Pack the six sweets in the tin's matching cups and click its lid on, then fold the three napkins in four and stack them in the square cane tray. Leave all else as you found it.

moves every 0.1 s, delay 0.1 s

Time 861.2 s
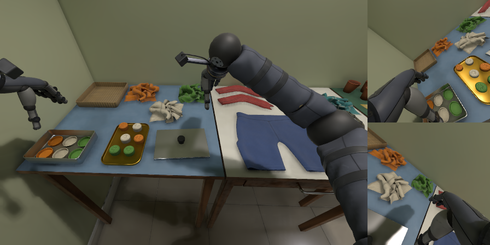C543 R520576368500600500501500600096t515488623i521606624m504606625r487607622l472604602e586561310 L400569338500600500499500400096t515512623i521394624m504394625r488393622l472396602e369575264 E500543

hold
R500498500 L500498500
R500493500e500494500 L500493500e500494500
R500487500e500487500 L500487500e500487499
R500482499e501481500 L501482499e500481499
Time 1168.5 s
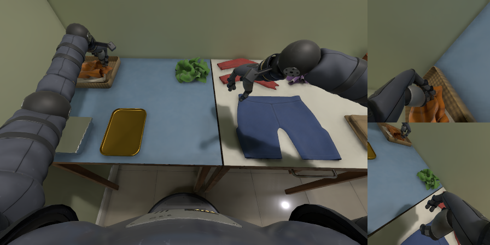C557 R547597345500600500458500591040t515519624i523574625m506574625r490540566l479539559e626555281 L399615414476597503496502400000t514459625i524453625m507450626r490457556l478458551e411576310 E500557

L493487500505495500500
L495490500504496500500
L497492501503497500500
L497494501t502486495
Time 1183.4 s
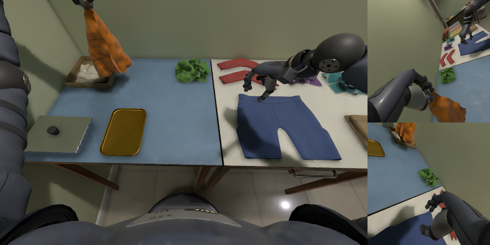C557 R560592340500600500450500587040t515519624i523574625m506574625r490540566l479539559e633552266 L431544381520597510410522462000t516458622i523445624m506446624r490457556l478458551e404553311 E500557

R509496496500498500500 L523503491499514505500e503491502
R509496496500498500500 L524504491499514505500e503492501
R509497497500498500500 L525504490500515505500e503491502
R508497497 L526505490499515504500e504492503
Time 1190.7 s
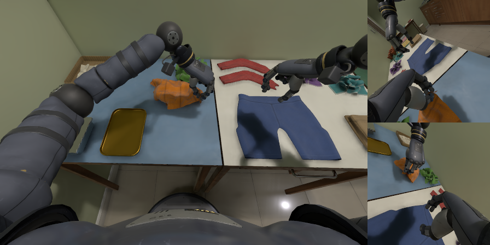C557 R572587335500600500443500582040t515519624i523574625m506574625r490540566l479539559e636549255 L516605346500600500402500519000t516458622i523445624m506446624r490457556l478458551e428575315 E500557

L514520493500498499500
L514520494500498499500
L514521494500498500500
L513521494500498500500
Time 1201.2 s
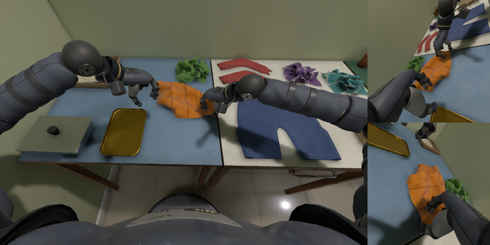C557 R526624346500600500430500571029t515524625i523567625m506568625r490540566l479539559e615569292 L467597338500600500425500434040t515481624i524426625m506426625r490459566l479461559e380570287 E500557

Rt500505500i500495500m500496500
Rt500505500i500495500m500496500
Rt500506500i500495500m500496501
Rt500506500i500495500m500496501
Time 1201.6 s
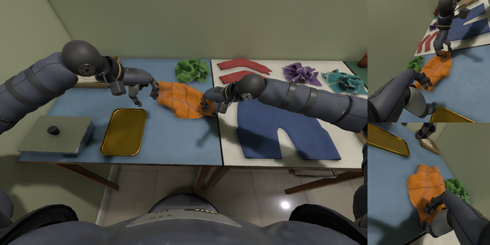C557 R526624346500600500430500571020t514527625i524561625m506563625r490540566l479539559e615569292 L467597338500600500425500434040t515481624i524426625m506426625r490459566l479461559e380570287 E500557

Rt501506500i500495500m500495500
Rt501506500i500494500m500494500
Rt501507500i500494500m500494500
Rt500507500i500494500m500494500
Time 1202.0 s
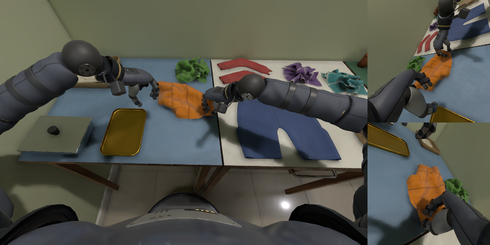C557 R526624346500600500430500571009t515533625i524555626m506557626r490540566l479539559e615569292 L467597338500600500425500434040t515481624i524426625m506426625r490459566l479461559e380570287 E500557

Rt500507499i500494499m500494499
Rt500508499i500494498m500494499
Rt500508500m500494500
Rt501503499
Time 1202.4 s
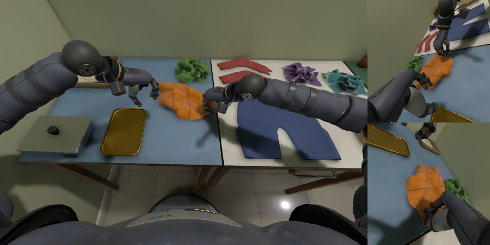C557 R526624346500600500430500571000t514537625i525549625m506552626r490540566l479539559e615569292 L467597338500600500425500434040t515481624i524426625m506426625r490459566l479461559e380570287 E500557

Rt501511496i498496498m500495497
Rt502520493i496491497m499491495r500500497l500500498
Rt503527490i496489496m499489494
Rm498489494r500500497l501500497
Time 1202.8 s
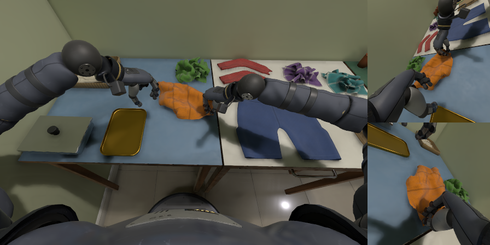C557 R526624346500600500430500571000t514537626i524549625m507551626r490540564l479539558e615569292 L467597338500600500425500434040t515481624i524426625m506426625r490459566l479461559e380570287 E500557

Rr500500497l501501497
Rr500500497
Rr500500497l500500498
Rr500500497l500500498
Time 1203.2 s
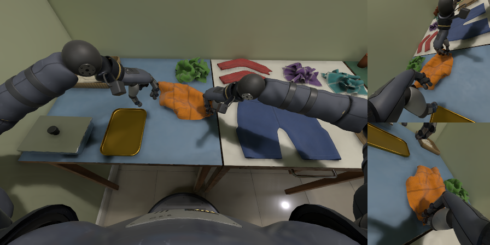C557 R526624346500600500430500571000t514538625i525546624m502550626r491540560l479540555e615569292 L467597338500600500425500434040t515481624i524426625m506426625r490459566l479461559e380570287 E500557

Rt504525490l500500498
Rr500501497l500501498
Rl500501498
R501501500t503523491i496492497m503491495
R500497500t503522492i496493497r499501499l500501499e500494502
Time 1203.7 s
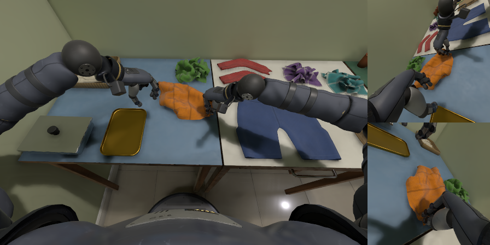C557 R526624346500600500430500571000t514539625i525547625m504550626r491541557l479541552e615569292 L467597338500600500425500434040t515481624i524426625m506426625r490459566l479461559e380570287 E500557

R499489499t503521492
R498482498m501491495r499502499
R498477497t503520493
R497474498
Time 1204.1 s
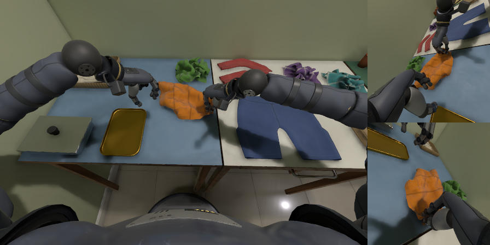C557 R526617345500600500430500571000t514539625i525547625m506551626r490542556l478541551e615565293 L467597338500600500425500434040t515481624i524426625m506426625r490459566l479461559e380570287 E500557

R496474498
R496475497
R496475495500500501500
R496474494501500502500t502519493
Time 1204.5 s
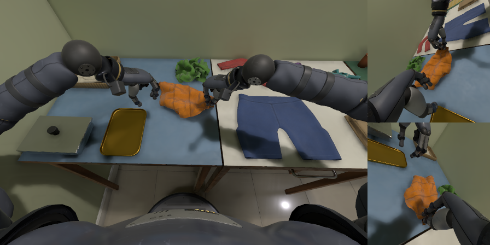C557 R524605344499600500430499571000t514539625i525547625m506551626r490543556l478542551e615561294 L467597338500600500425500434040t515481624i524426625m506426625r490459566l479461559e380570287 E500557

R496475494502500502500i496493497
R495475494502500502500
R494475494502500502500
R494475494503499503500
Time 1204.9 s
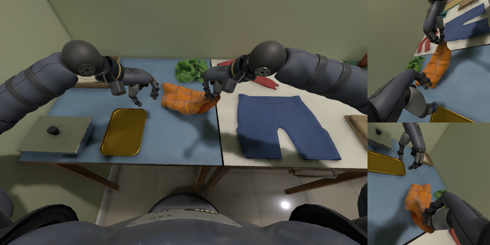C557 R521594341496600504430495571000t514539625i523548625m506551626r490543556l478542551e615557294 L467597338500600500425500434040t515481624i524426625m506426625r490459566l479461559e380570287 E500557

R494476494502500503500e500489501
R495476494502500502500e499487502
R494476494502500502500
R494475494502500503500
